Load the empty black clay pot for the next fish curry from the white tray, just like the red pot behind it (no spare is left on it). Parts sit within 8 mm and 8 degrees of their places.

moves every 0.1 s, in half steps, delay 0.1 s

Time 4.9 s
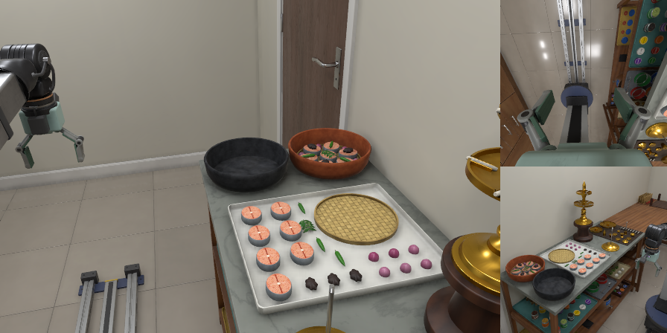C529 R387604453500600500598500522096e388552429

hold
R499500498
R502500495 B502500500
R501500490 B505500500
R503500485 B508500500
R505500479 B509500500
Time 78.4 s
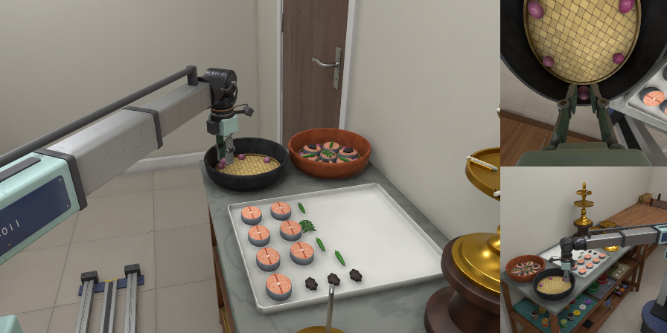C529 R477639518500600500568500426022e466581495

R500568500
R499550498
R500530500
R499520498
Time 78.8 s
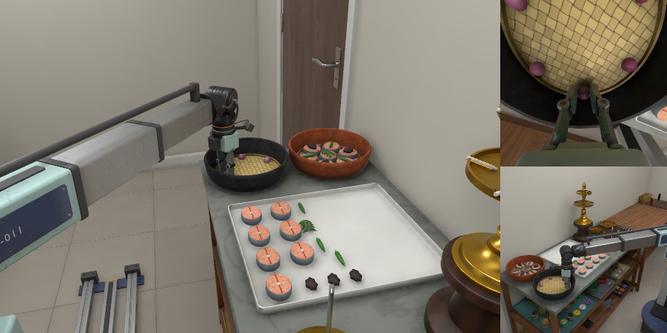C529 R477651518500600500568500426022e466593495

hold
R500504500500500500507
hold
hold
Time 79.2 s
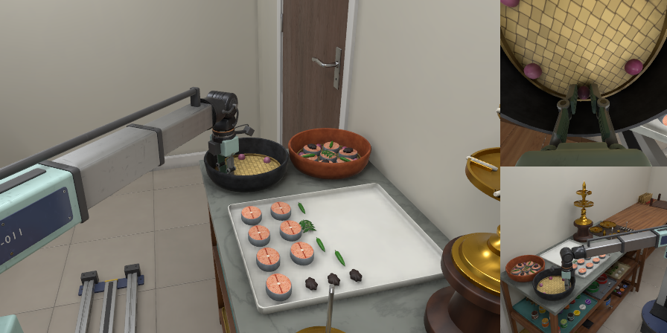C529 R476653518500600500568500426022e466594495

R500500500
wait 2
R500482500
R500460500
R500430500
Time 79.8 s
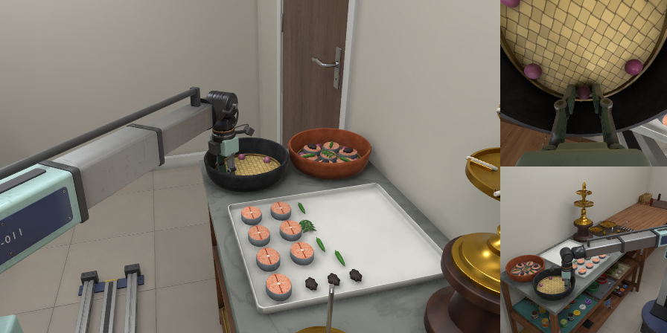C529 R477652518500600500568500426029e466594495

R502414495
R507416480
R517432457500500500537
R530456425
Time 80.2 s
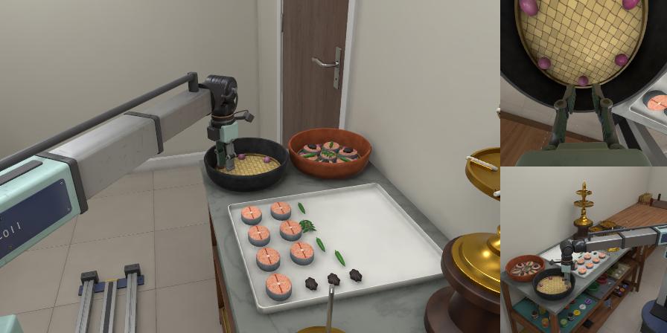C529 R477640517500600500568500426029e466583494

R541476399
R547490381
R550502373
R550516373
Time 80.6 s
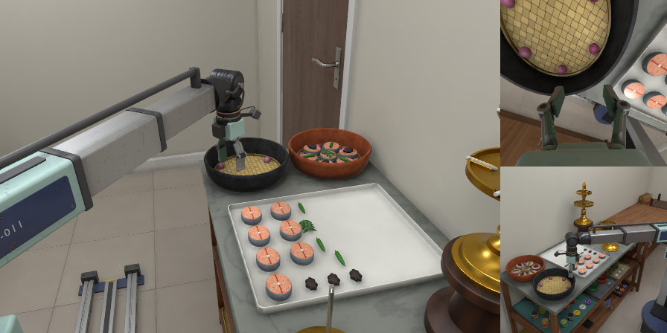C529 R484634500500600500568500426066e473577475

R548532379499498498500
R545550389
R539560404
R529556428
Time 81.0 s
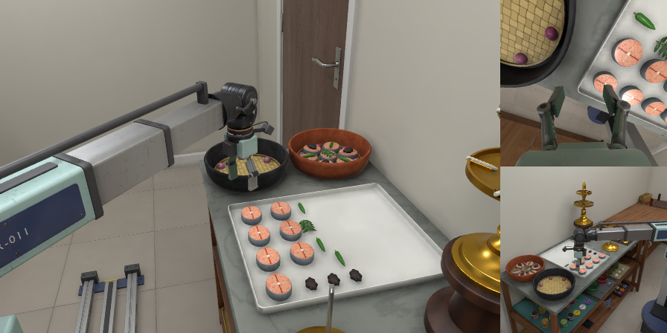C529 R491638482500600501568500427066e477581461

R521544450
R510528472
hold
hold
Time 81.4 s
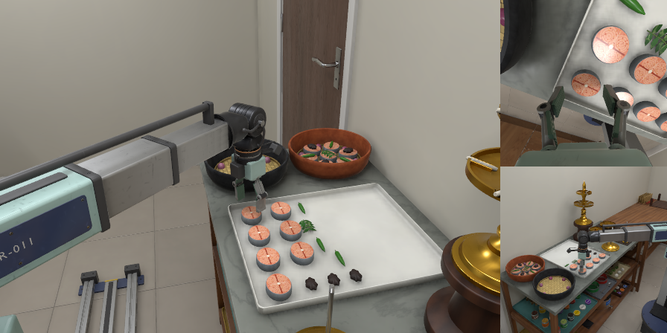C529 R495646472500600500568500427066e480588452

hold
hold
R500516500
R501530497500502500500
R501536497
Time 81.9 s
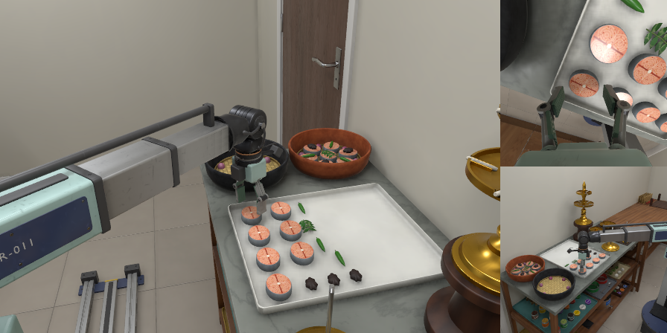C529 R495648472501600500568500427066e480590451

R501532497
R500522500
R500514500
R500508500
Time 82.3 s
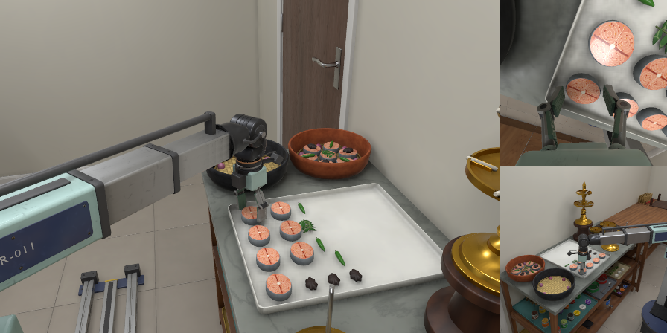C529 R495653471501600500568500426066e480594451

hold
R500502500500500500487
hold
hold
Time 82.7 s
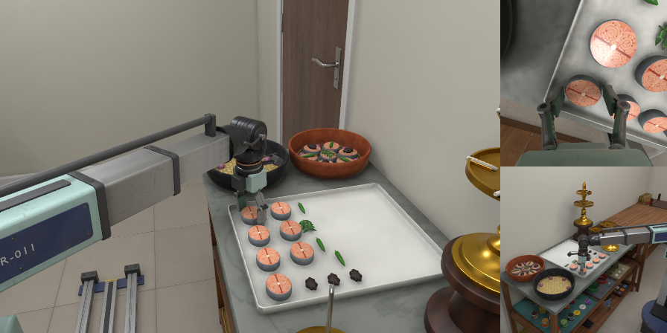C529 R495654471501600500568500426066e480594451

hold
hold
R500500500498500501495
hold
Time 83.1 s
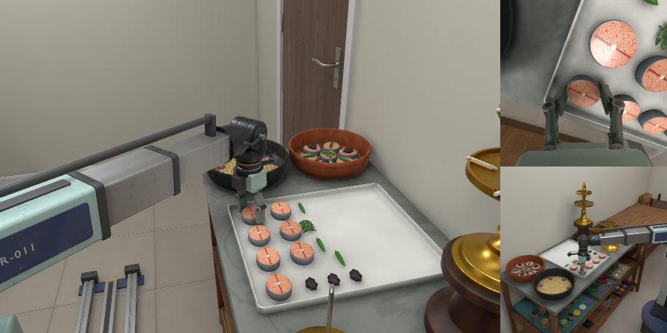C529 R495654471501600500568500426055e480594451

hold
hold
hold
R500484500
R499466503
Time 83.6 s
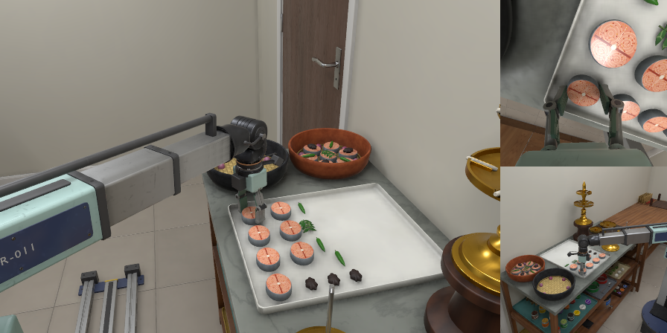C529 R495654471500600500568500426054e480594452

R498436513500502500500
R494416526500506500500
R490410553500516500500
R486418576500526500500
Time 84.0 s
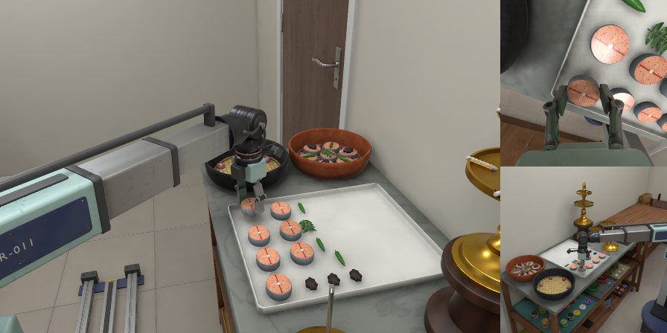C529 R495645473500600500567500426054e480587453

R482440601500534500500
R478460614500538500500
R477482622500540500500
R476494624502540499500
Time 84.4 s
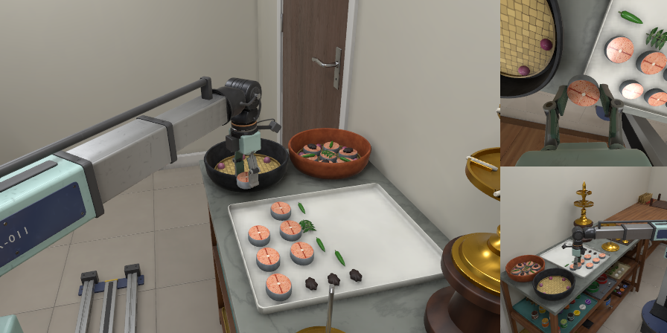C529 R492634490500600499551499414054e478577472

R478502619502540499500
R479506609503538501500
R483506586501532502500
R487504564501524502500
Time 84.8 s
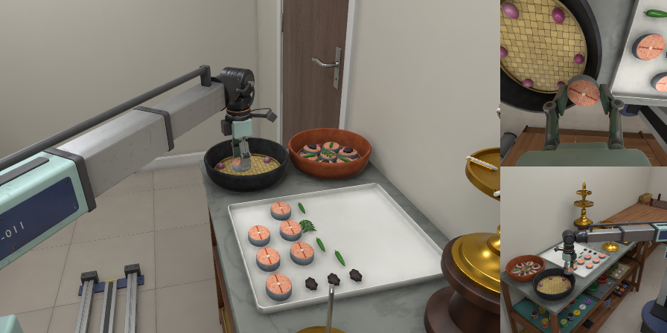C529 R488634507501600500533499405054e476577486

R492502536500514500500
hold
hold
hold
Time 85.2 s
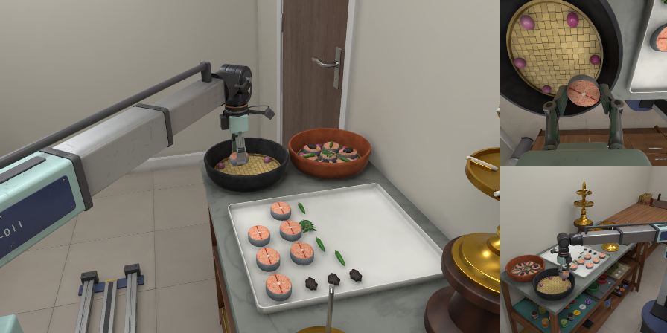C529 R487634516500600500522500403054e475578494

R500524500
R500550500
R500574500
R500580500
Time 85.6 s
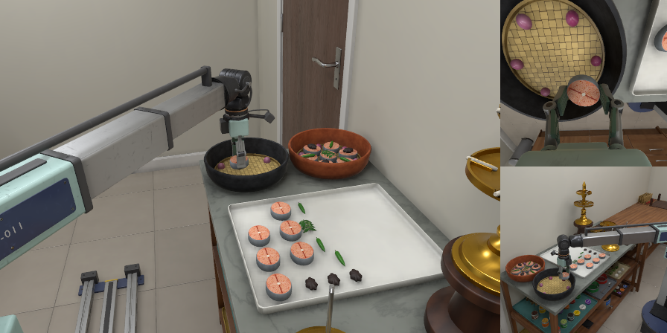C529 R487639516500600500522500403054e475580494

R500566500
R500550500
R500532500
R500520500
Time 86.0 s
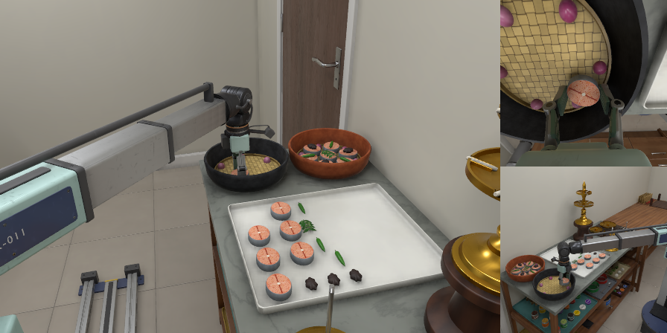C529 R487650516500600500522500403054e475590494

hold
R500504500500500500505
hold
hold
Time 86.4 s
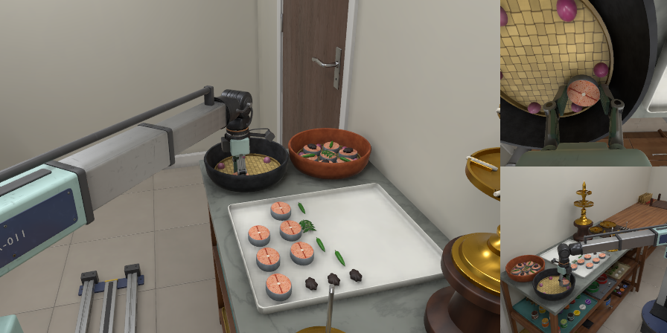C529 R487652516500600500522500403059e475593494

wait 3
R500482500
R500462500
R500434500
R503420496
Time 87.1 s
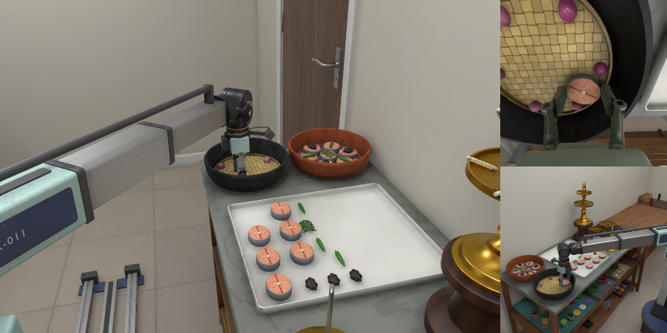C529 R487649516500600500522500403059e475591494

R513422482
R528436460500500500509
R547458431
R563476410
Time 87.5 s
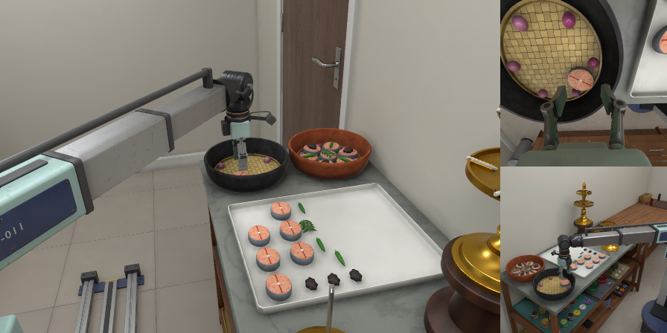C529 R488637513500600500522500403059e477580491

R574494397
R576504393
R576520393
R574534397
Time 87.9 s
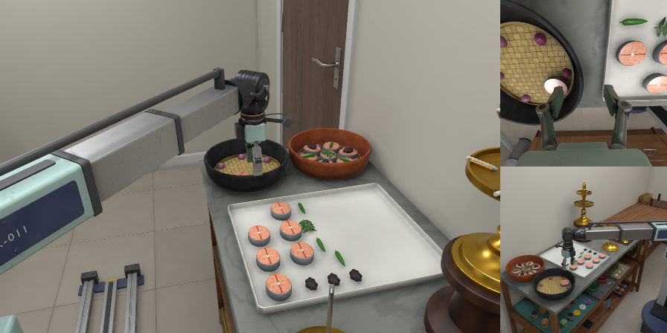C529 R499634498500600500522500403068e486578477

R565550406
R557558420
R542554439
R529544457
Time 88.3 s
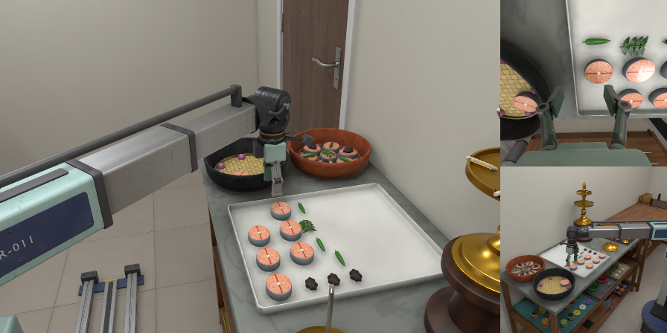C529 R511641482500600500522500403068e495584462

R516528475
hold
hold
hold
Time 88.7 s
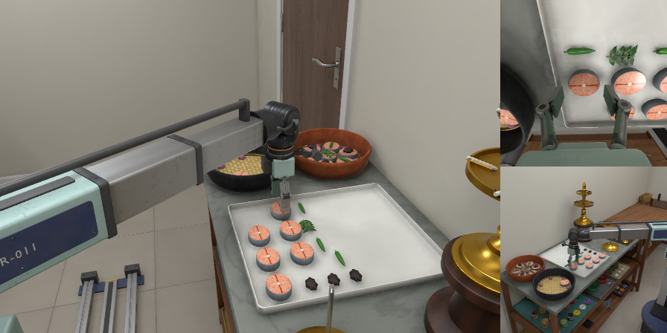C529 R515647476500600500522500403068e499589457

R500516500500502500500
R500530500
R500536500
R500532500
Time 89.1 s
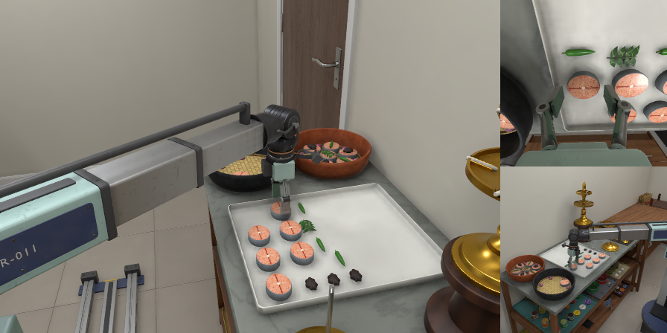C529 R515650476500600500522500402068e499590457

R500522500
R501514502
hold
hold
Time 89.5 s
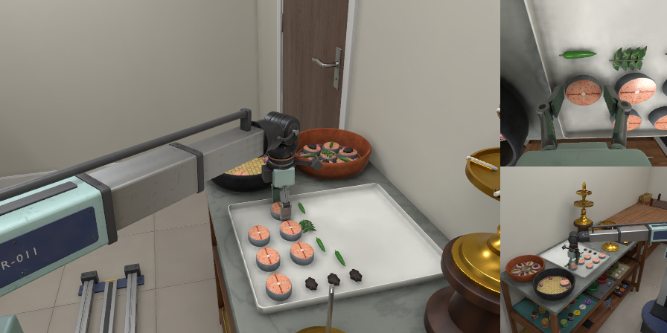C529 R515654476500600500521500402068e499594457

R500502500500500500486
hold
hold
hold
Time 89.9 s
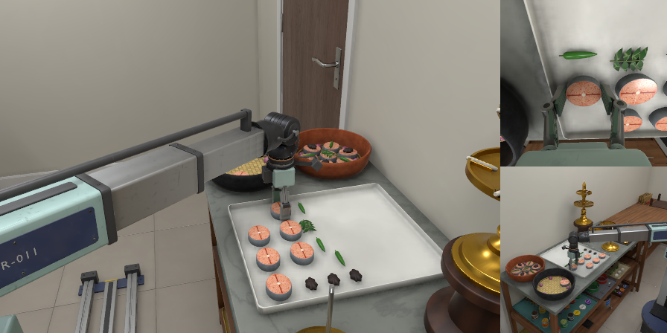C529 R515654476500600500521500402058e499595457

hold
hold
R500484500
R498466501
R495436512500498500500
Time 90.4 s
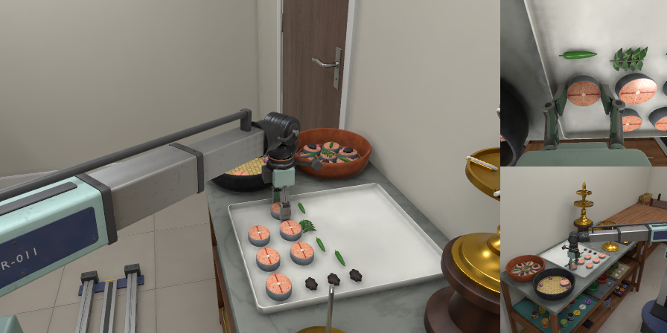C529 R515654476500600500521500402057e499594457

R491416525500494500500
R487410552500484500500
R482418576500476500500
R475438597500466500500
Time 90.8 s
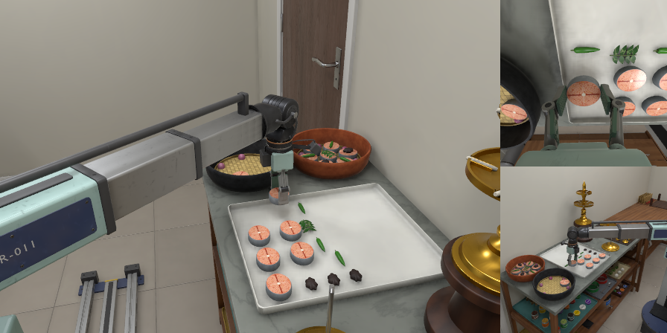C529 R513640481500600500526500404057e497581463

R470460614500462500500
R470482621500458500500
R469496624500458500500
R470502618500458500500
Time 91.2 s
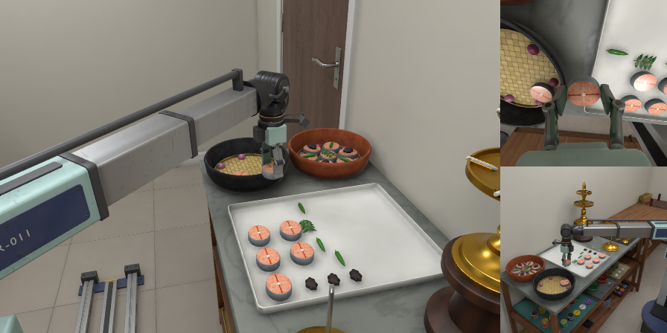C529 R509633497500600500544500410057e495577476

R471506606500460500500
R478506585500468500500
R483504561500476500500
R492502536500486500500
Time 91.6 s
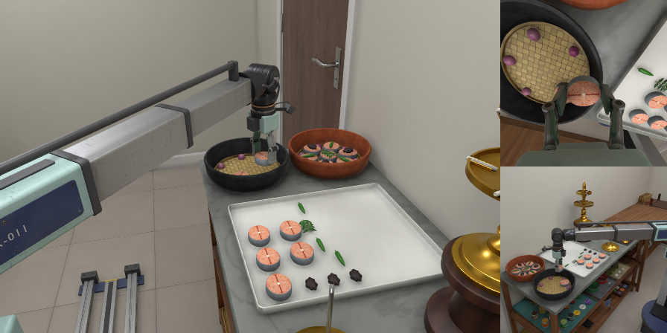C529 R504634516500600499564499424057e491577496

R495500516
hold
hold
hold
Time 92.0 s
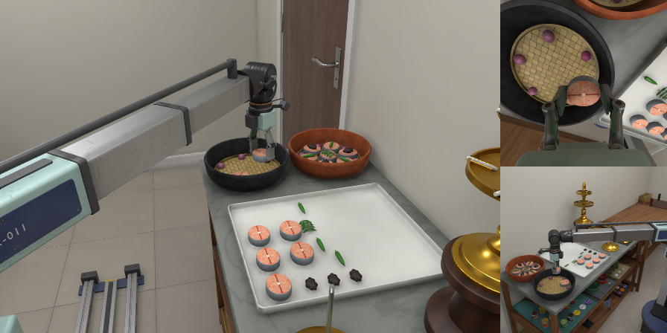C529 R503634520500600499568499427057e491578498

hold
R500524500
R500550500
R500574500
R500580500
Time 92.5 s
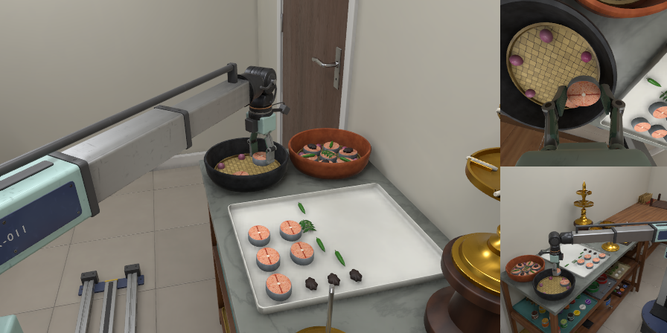C529 R503639520500600500568499426057e490580498

R500566500
R500550500
R500532500
R500520500
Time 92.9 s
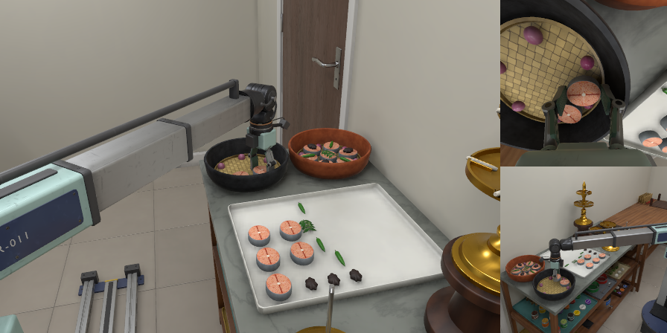C529 R503650520500600499568499426057e491592498

hold
R500504500500500500504
hold
hold
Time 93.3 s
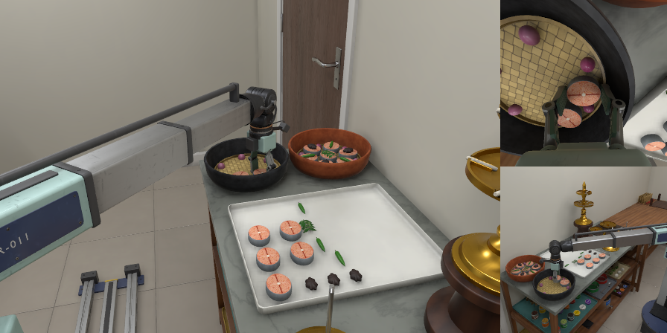C529 R503652520500600500568499426057e491593498

hold
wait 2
R500480500
R500458500
R501430497
